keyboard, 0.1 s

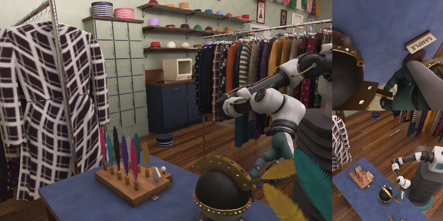R 222 308 542, -87 35 -34, 48 73 -49, 3, tips 13 35 124, 16 61 125, 7 45 63, -10 43 56, -22 42 51. Base. Camera 506, -1 21 98, 100 5 0

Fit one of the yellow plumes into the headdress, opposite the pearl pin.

> d6 r3 w3 z9 thumb 1 -5 0 index 0 3 0 middle 0 -2 3 ring 0 -2 3 little 1 -2 2
